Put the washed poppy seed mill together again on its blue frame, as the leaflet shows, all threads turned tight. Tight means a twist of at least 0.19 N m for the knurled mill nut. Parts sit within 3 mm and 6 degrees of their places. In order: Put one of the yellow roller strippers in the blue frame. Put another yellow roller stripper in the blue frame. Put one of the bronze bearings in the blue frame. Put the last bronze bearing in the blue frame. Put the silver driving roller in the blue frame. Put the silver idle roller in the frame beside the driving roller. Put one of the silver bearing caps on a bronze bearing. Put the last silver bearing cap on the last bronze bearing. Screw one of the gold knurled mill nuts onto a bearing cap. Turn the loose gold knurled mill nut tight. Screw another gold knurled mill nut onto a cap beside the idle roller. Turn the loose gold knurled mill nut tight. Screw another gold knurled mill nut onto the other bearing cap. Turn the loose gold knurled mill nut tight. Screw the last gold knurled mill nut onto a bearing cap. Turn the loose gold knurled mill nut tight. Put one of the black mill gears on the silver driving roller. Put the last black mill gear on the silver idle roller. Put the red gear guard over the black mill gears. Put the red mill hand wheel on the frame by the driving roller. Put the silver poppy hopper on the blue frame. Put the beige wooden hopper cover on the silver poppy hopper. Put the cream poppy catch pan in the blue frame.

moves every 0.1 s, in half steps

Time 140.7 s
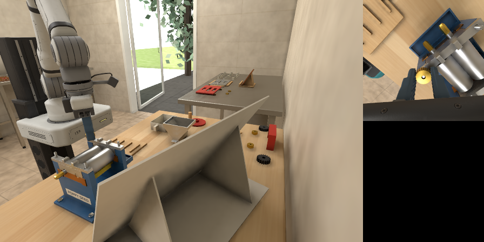C523 R429560376501600500534499406023e381450436

R497500502501628502500
R497500502501628502500
R497500502503628501500
R498500504503628501500
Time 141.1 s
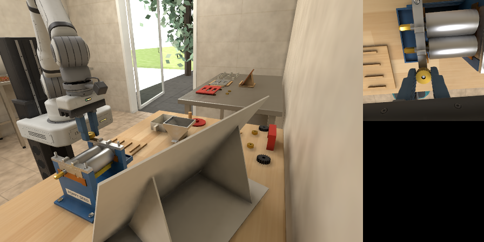C523 R429560375501600499448500415023e381450436

R498500504503630501500
R498500504501630502500
R498498504501628502500
R498498504503628501500
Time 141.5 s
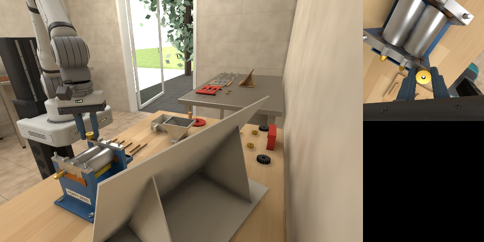C523 R429560375500600499401500488023e381450436

R499498506503628501500
R499498506501628502500
R501498504500628500500
R501498504500628500500
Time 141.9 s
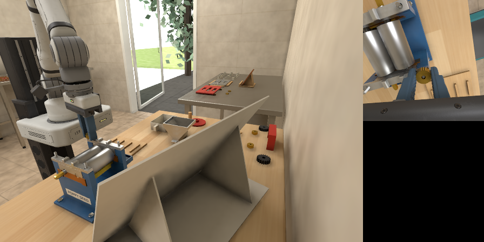C523 R429560375500600500429500570023e381450436

R501498504500628500500
R501498504500628500500
R501498504501628502500
R501498502503628501500
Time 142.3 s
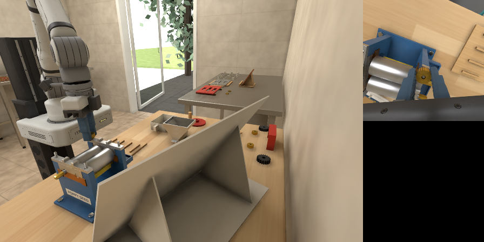C523 R429560376500600500510500599023e381450436

R501498502502620499500
R501498502500580500500
R501498502500534500500
hold
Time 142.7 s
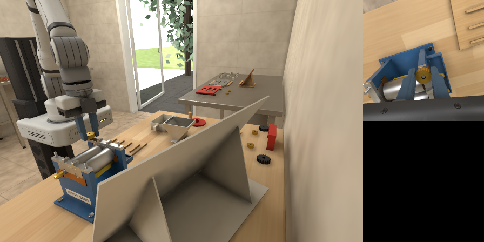C523 R429560376500600500563500578023e381450436

hold
R501498502500498500510
R501498502500498500509
hold
hold
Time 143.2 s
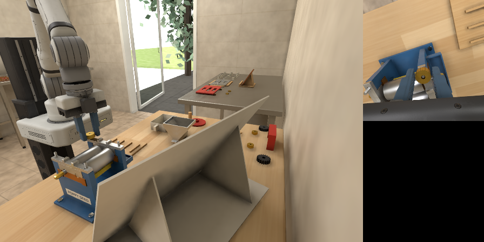C523 R429560376500600500563500578032e381450436

R500500500500492500500
R499500498500450500500
R500500500500404500500
R500500500500378500500
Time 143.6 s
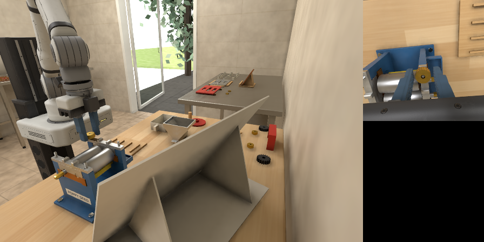C523 R429560376500600500535500594032e381450436

R498500501502372499500
R498500501502372499500
R500500500499372498500
R500500500499372498500
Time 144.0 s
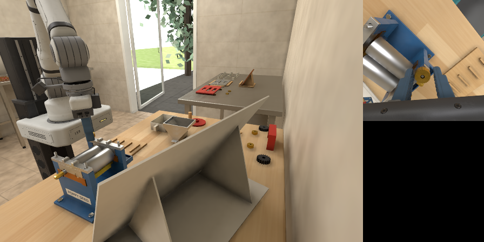C523 R429560376500600500449500586032e381450436

R500498500500372500500
R500498500500372500500
R500500500500372500500
R500500500502372499500
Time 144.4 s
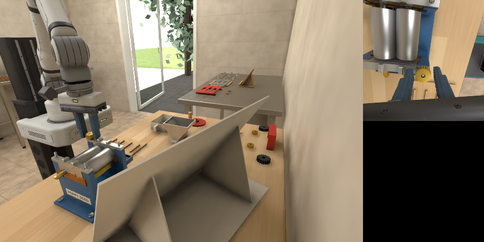C523 R429560376500600500401500514032e381450436

R500500500502372499500
R500500500499372498500
R498500501499372498500
R500498500500372500500
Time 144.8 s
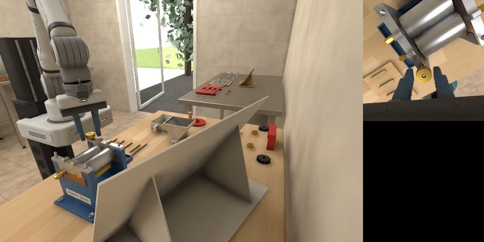C523 R429560376501600500428501431032e381450436

R499500498500372500500
R500500500499370498500
R498500501499372498500
R500498500500372500500
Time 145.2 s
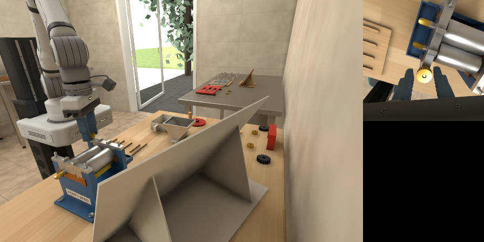C523 R429560376501600500509500400032e381450436

R502500499500372500500
R500500500500372500500
R498500501499372498500
R498498501499372498500
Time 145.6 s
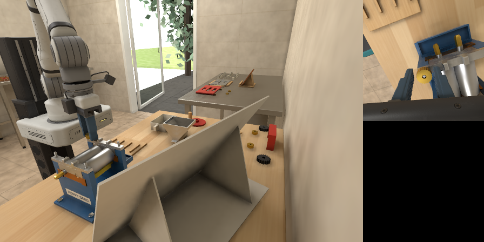C523 R429560376500600500583500445032e381450436

R500500500499372498500
R500500500500372500500
R500500500500380500468
R502498499500420500500
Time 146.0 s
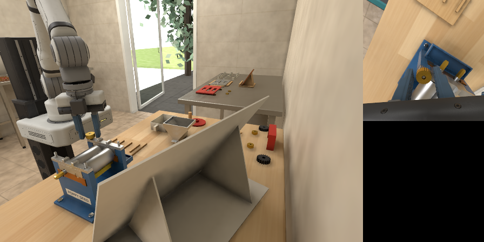C523 R429560376500600500596500529032e381450436

hold
R500500500
R500500500500508500500
R500500500500550500500
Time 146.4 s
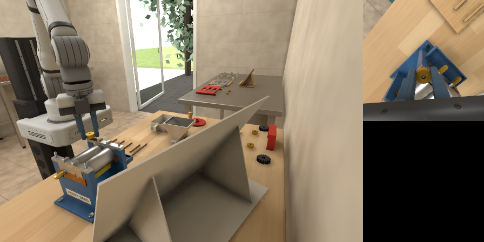C523 R429560376500600500591500541024e381450436

R500500500500596500500
R500500500500622500500
R500500500500628500500
R498500501500628500500
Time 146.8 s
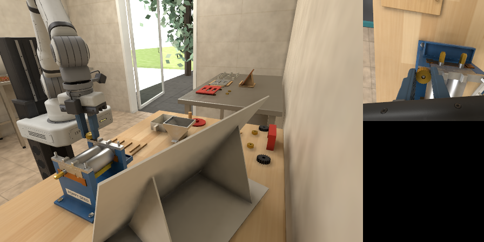C523 R429560376500600500595500467024e381450436

R498500501500628500500
R498500501501628502500
R498500501501630502500
R498500501501628502500
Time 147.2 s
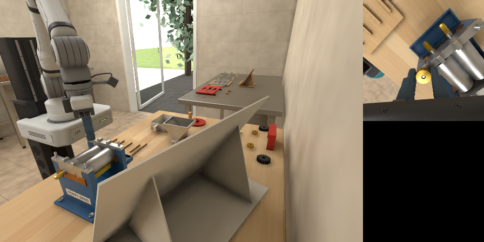C523 R429560376501600500533500406023e381450436

R497500502501628502500
R497500502501628502500
R497500502501628502500
R498500504503628501500
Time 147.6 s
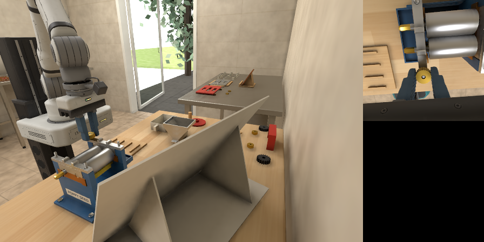C523 R429560375501600499447500415023e381450436

R498500504503628501500
R498498504503630501500
R498498504501628502500
R498498504501628502500
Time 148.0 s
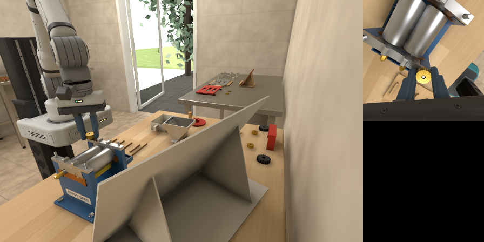C523 R429560375500600500401500488023e381450436

R499498506501628502500
R501498504502630499500
R501498504502628499500
R501498504500628500500
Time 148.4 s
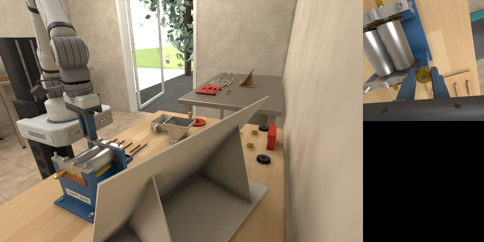C523 R429560375500600500429501570023e381450436

R501498504501628502500
R501498504501628502500
R499498503502628499500
R501498502500628500500
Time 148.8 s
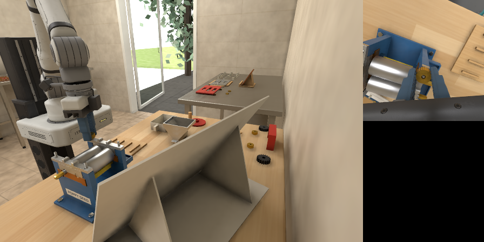C523 R429560376500600500510500599023e381450436

R501498502500620500500
R501498502501580502500
hold
hold
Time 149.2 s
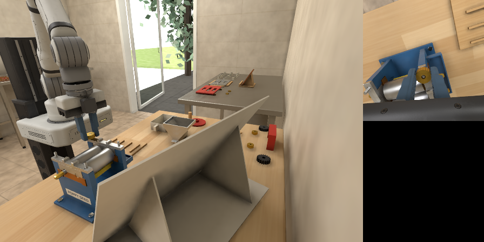C523 R429560376500600500563500578023e381450436

hold
R501498502500500500510
R501498502500500500509
hold
hold
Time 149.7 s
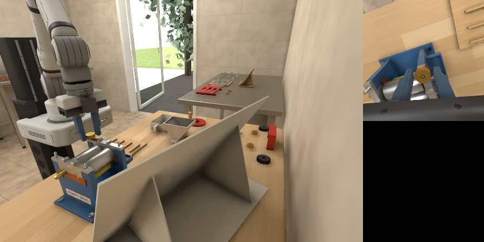C523 R429560376500600500563500578033e381450436

R499500498502474499500
R498500501502428499500
R498500501499392498500
R500500500499378498500
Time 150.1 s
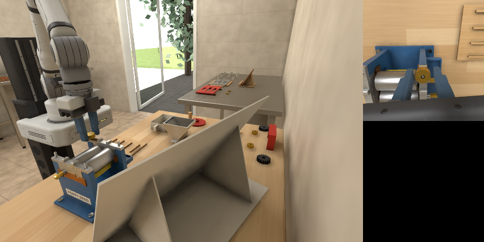C523 R429560376500600500526500597032e381450436

R500500500499376498500
R500500500500376500500
R500500500500376500500
R500498500500376500500
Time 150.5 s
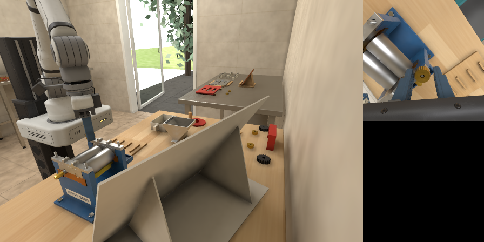C523 R429560376500600500443500582032e381450436

R500500500500376500500
R500500500500376500500
R500500500502376499500
R500500500502378499500
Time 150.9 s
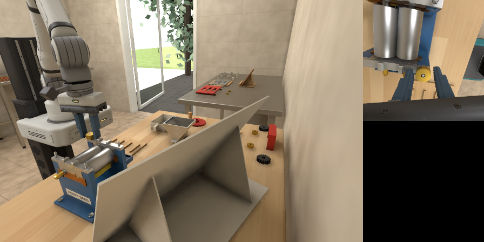C523 R429560376500600500400500510032e381450436

R500500500499378498500
R498498501499376498500
R498498501500376500500
R499500498500376500500
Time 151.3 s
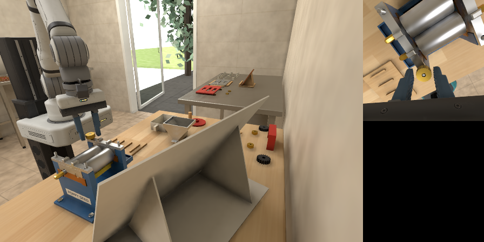C523 R429560376501600500428500431032e381450436

R502500499500376500500
R500500500499376498500
R500500500499376498500
R498500501500376500500
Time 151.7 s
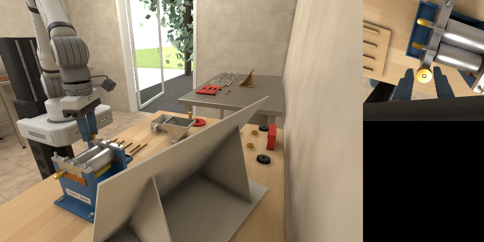C523 R429560376501600500506500400032e381450436

R500498500500376500500
R500500500500376500500
R500500500499402498468
R500500500500448500500
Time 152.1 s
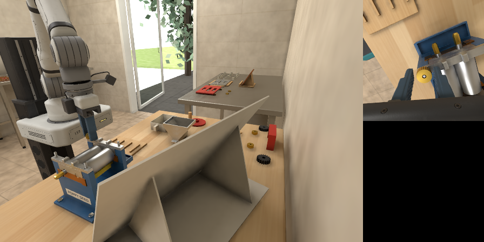C523 R429560376500600500577500436032e381450436

hold
R500500500500500500500
R498500501
hold
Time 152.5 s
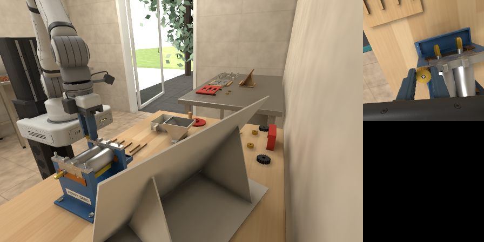C523 R429560376500600500581500441024e381450436

R498500501500526500500
R498500501500574500500
R498500501500612500500
R498500501501626502500
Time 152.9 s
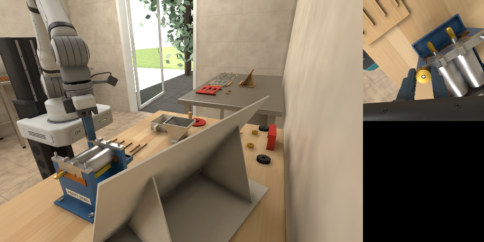C523 R429560376501600500549499413024e381450436

R498500501501628502500
R497500502501630502500
R497500502501630502500
R498500504501628502500
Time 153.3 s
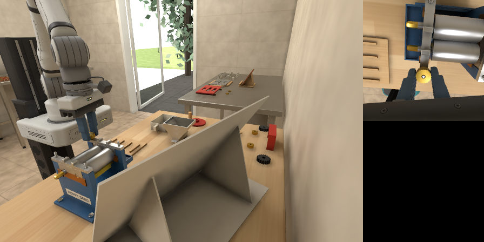C523 R429560375500600500463500407024e381450436

R498500504501628502500
R498500504503628501500
R498500504503628501500
R499498503500628500500
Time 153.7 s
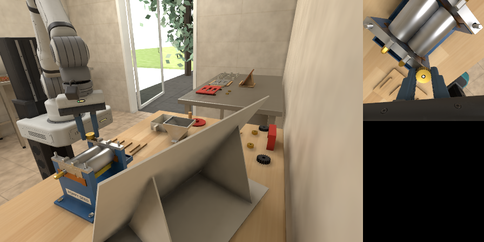C523 R429560375500600500405500470023e381450436

R499498503501630502500
R499498503500630500500
R498498501500630500500
R498500501500630500500
